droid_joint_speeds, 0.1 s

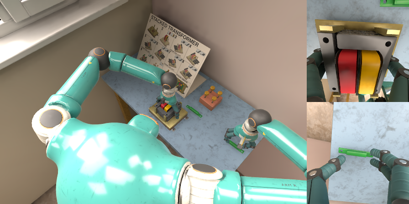R joints 43 95 -53 125 -93 69 143, 321 -371 59, 0 4 -100, 16 99 4, 51, tips 0 -34 145, 12 33 147, -12 33 146. L joints 91 28 -87 96 -95 76 -28, 392 -20 44, 1 0 -100, -44 -90 -1, 105, tips 0 64 147, 12 -59 147, -12 -58 147. Torso joints 485. Base. Camera -95 -183 916, 48 24 -84, 37 -93 -6

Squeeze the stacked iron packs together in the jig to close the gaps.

[-0.01, 0.02, 0.00, 0.01, 0.00, -0.02, -0.01, 0.60, 0.000, 0.000, 0.000, 0.000, 0.000, 0.000, 0.000, 0.000, 0.000, 0.00, -0.01, 0.00, 0.01, 0.00, 0.00, 0.01, 0.02, 0.000, 0.000, 0.000, 0.000, 0.000, 0.000, 0.000, 0.000, 0.000, 0.001, 0.000, 0.000, 0.00]
